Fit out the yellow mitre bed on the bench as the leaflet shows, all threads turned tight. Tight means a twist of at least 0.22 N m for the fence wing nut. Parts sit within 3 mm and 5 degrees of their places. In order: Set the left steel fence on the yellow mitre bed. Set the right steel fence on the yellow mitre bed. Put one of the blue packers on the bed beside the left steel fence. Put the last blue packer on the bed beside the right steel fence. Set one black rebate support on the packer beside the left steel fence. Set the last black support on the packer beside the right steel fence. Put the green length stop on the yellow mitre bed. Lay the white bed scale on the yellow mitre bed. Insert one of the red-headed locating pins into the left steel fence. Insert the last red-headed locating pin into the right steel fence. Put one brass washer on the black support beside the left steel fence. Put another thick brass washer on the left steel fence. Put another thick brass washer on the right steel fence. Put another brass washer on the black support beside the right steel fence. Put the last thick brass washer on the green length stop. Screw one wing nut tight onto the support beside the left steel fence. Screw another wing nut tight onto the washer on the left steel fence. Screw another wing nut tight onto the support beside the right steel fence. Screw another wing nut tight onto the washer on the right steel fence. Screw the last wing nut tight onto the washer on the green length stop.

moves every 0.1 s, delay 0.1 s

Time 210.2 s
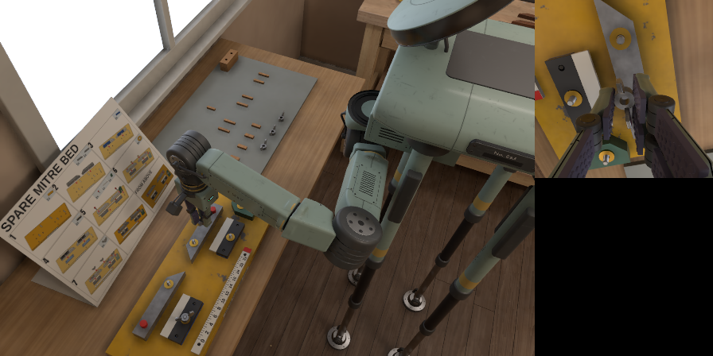C552 R460724398500600501421500561015e541680361

R476501452e494491504
R476500452e490488506
R478501456
R480504460
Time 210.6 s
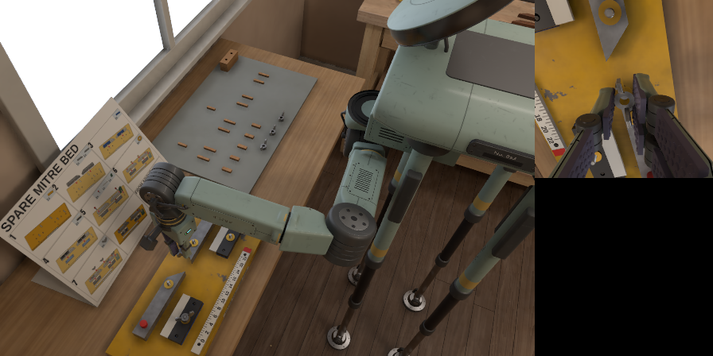C552 R450724377500600500421500561015e537678362

R485508472
R491510484
R496507493
R498502498
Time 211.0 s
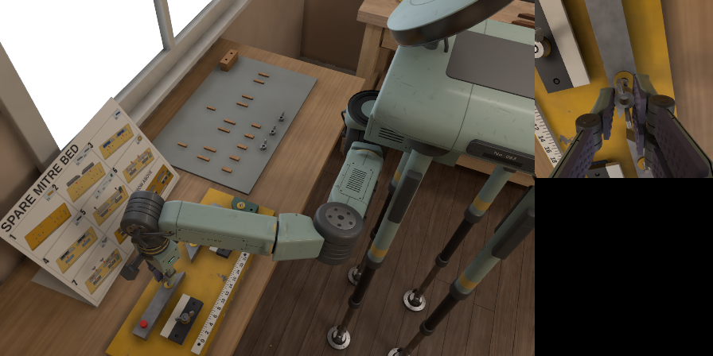C552 R443727364500600500421500561015e533680363

hold
hold
R500504501
R500507501
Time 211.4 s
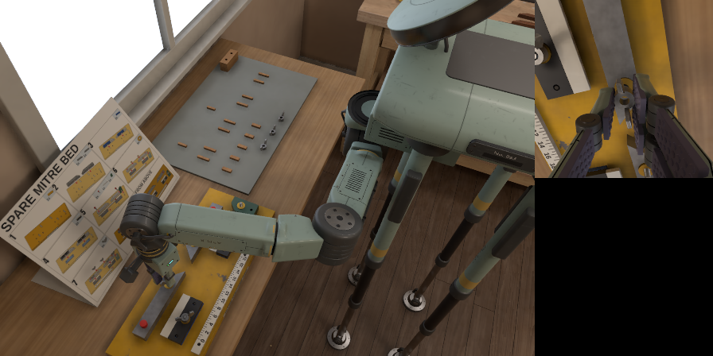C552 R443728363499600499421500561015e533680363

R500507500
R501506500
R501506500
R500506499
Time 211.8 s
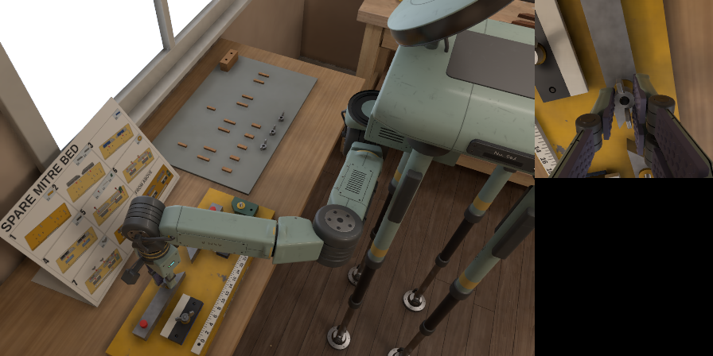C552 R443731363499600499421500561015e533681363

R500503499
hold
hold
R500501499500511499500
R500501499500524499500
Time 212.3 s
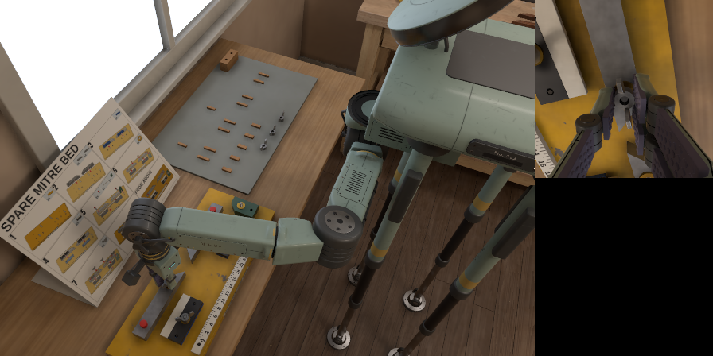C552 R443732364500600499421500562015e533682363

R499501499500537500500
R499501499500548500500
R499501499500553500500
R499501499500555500500
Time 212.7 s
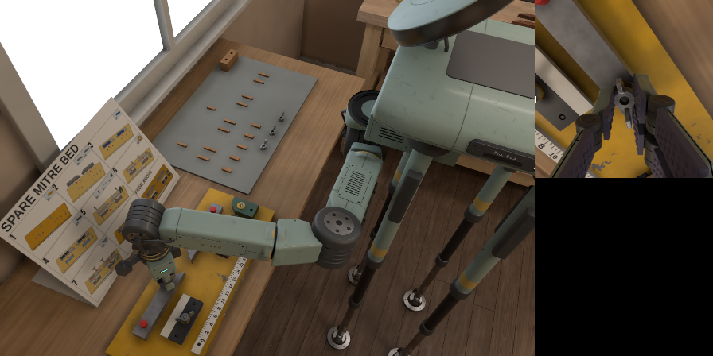C552 R443732364500600500462500593015e532683363

R499501499500555500500
R499501499500551500500
R499501499500532500500
R499501499500512500500
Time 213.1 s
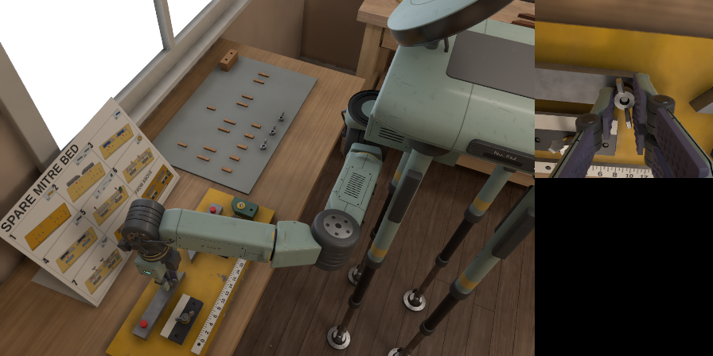C552 R443732364500600500540500592015e532685362

hold
hold
R499501499500500500523
hold
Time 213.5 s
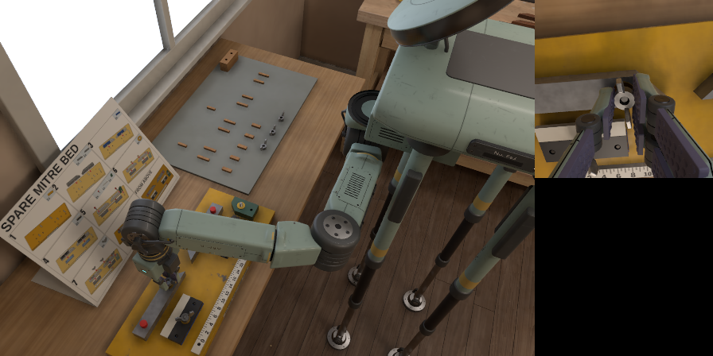C552 R443732364500600500549500587015e532685362

hold
hold
hold
hold
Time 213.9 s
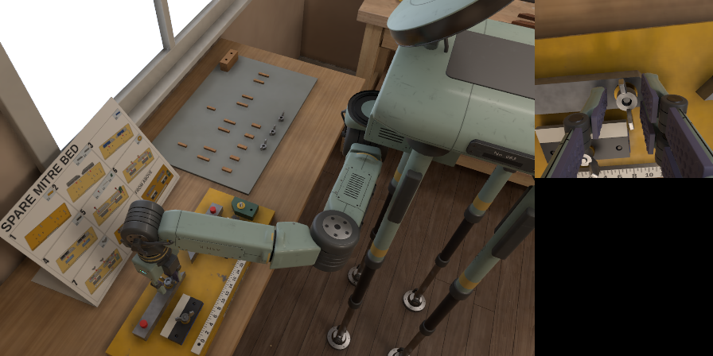C552 R443732363500600500549500587034e532685362

hold
R501498502
R501496505
R492497513500495500500
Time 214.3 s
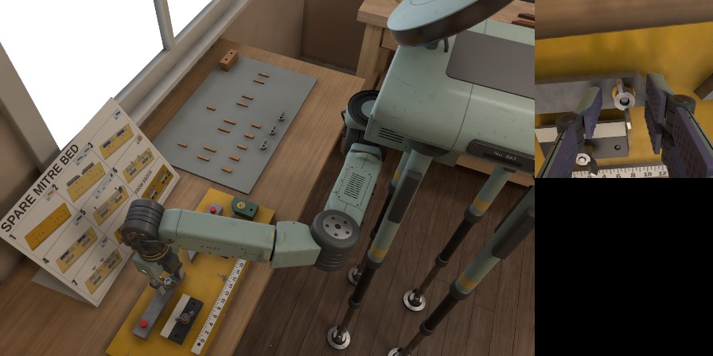C552 R443731364500600500549500587039e532685362

R484499521500489500500
R492500526500486500500
R506500525500486500500
R519499517500486500500
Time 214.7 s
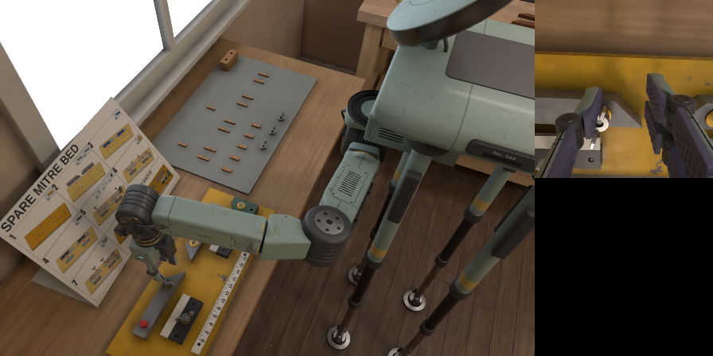C552 R440731373500600500534500594039e528684364

R526499505500486500500
R524500490501487500500e523503491
R517500479501486500500e518505493
R502501473501486499500
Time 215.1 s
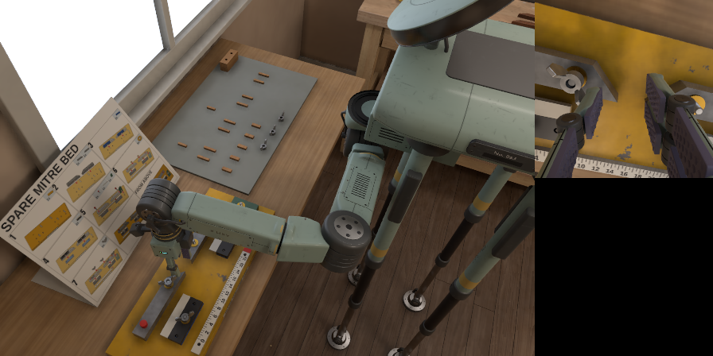C552 R449731373499600500514500599038e537684361

R488500474500487499500
R476501482499486500500
R468500494499486500500
R468500508499486501500
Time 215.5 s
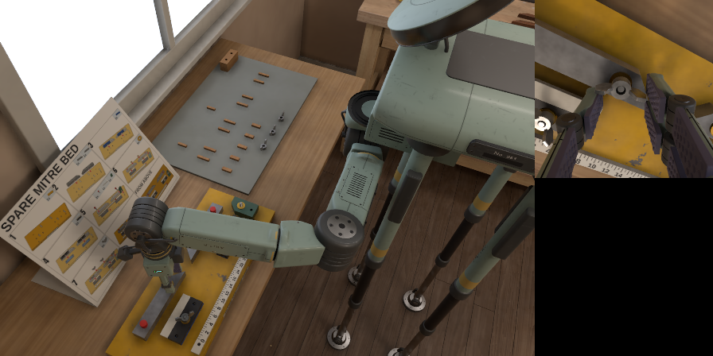C552 R443731364500600500493500600039e534684362

R476500520499487501500
R491500526500487501500
R505500526500487501500
R518500518500487500500
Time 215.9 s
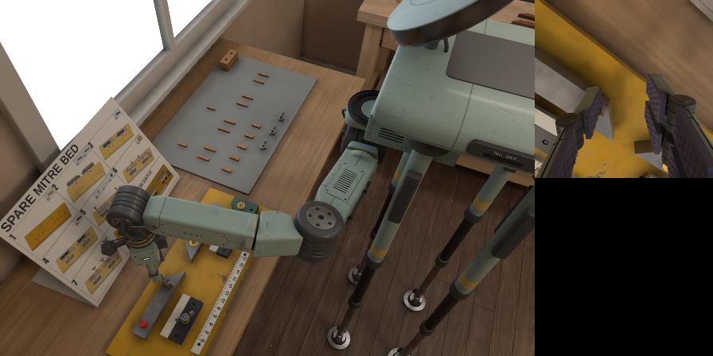C552 R436731372500600500472500596039e524683366

R526499506500487500500
R525499492501486500500
R517500480501486500500
R503501472500486499500
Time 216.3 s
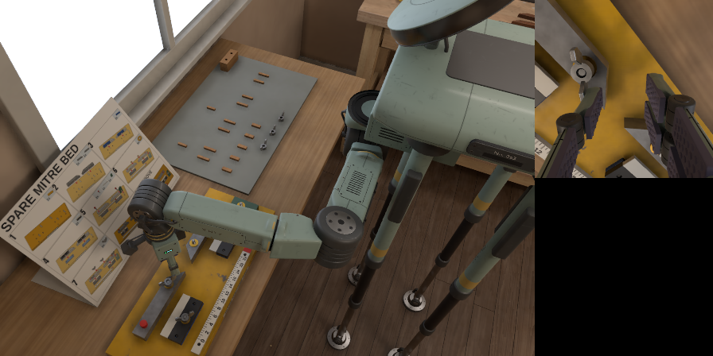C552 R445731373499600500453500588038e533682363

R490501470500486499500
R478500477500487500500
R470500488500487500500
R471500504499487500500
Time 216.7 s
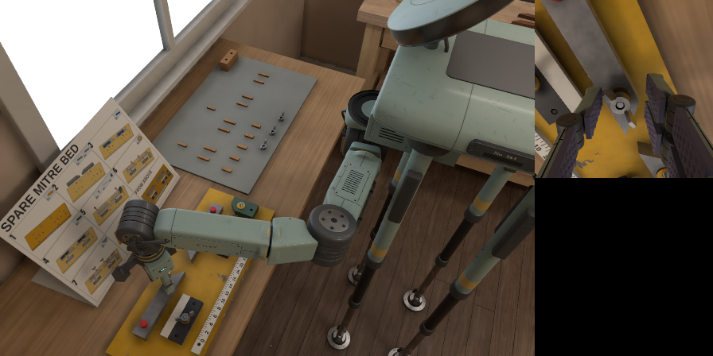C552 R439731362500600501436500577039e530682364

R476500517499486501500
R490499525499486501500
R504500527500487500500
R517500519500486500500
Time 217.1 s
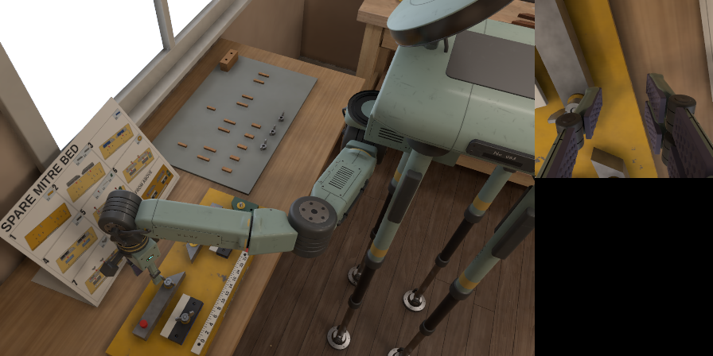C552 R432731370500600500421500562039e521682368

R524500508500486500500
R525499492500486500500
R520500479501487500500
R508500471501487500500
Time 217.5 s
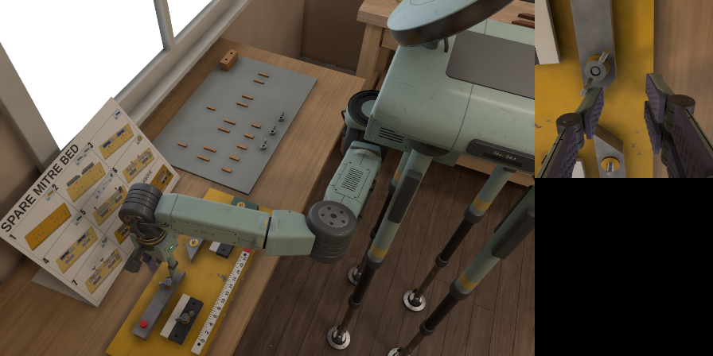C552 R441731371500600499410500544038e530680364

R495500467500486500500
R481500474500486500500
R473500486500487500500
R472500501499487500500
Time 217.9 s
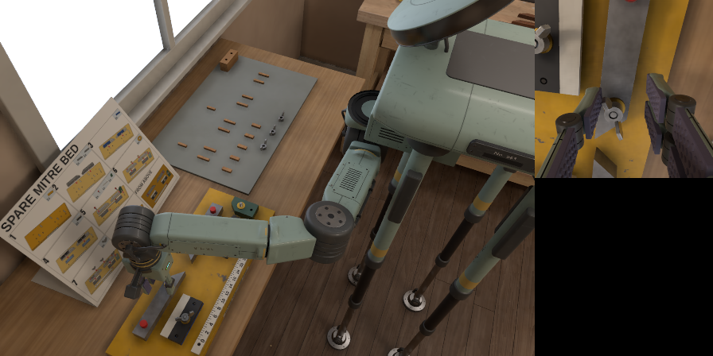C552 R438731359500600501403500524039e529681365

R478500515499487500500
R490500524499486500500
R503500527500486500500
R515500520500487501500
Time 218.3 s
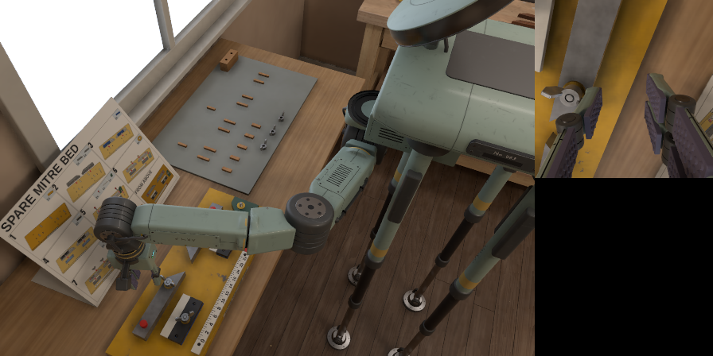C552 R431731366501600500400501504039e520680369

R525500508500486501500
R528500492500486500500e526500487
R523500480501486499500
R511500471501487499500
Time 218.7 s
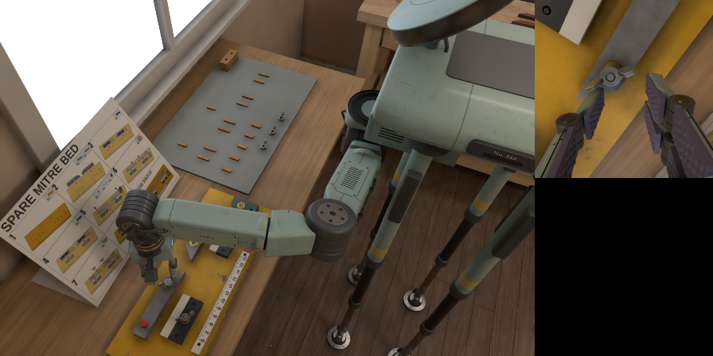C552 R441731367500600499402499483038e530679365

R502500470500488499500
R501504491500492500500
R503507516
R503505518
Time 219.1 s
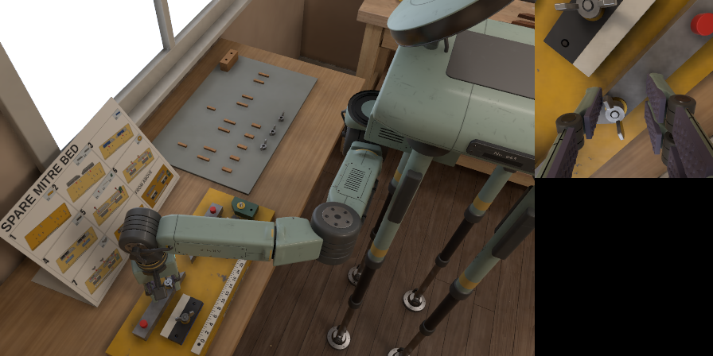C552 R443732360500600501405500468039e532680363

hold
hold
hold
R499500501500501500469
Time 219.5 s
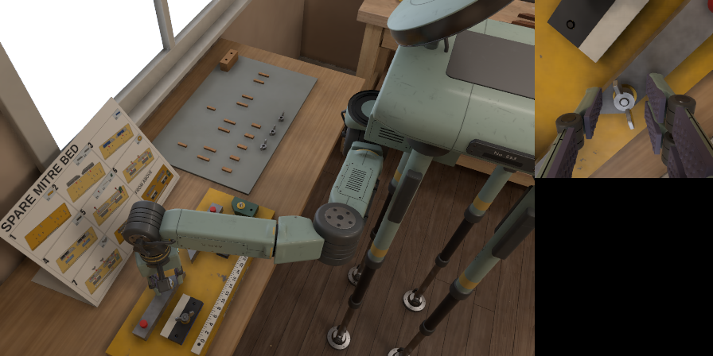C552 R443733363500600500405500468039e533680363

R499500501500503500500
R500500500500507500500
R500500500500513500500
R500500500500524500500
